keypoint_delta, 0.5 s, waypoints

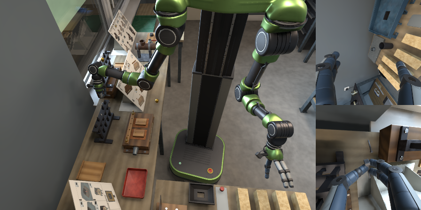R -459 1052 1000, -5 96 26, 1 -26 96, 0, tips 0 -9 144, 12 9 147, -12 7 146. L 471 939 324, 4 56 -83, -11 83 55, 126, tips 0 75 145, 12 -74 147, -12 -74 147. Base. Camera 1214, -5 77 64, 100 6 0

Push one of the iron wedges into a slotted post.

R610424442379450527368437518t500528483i500473485m500477487 L500500500499500501499500501i500500500m500500500 B500500500
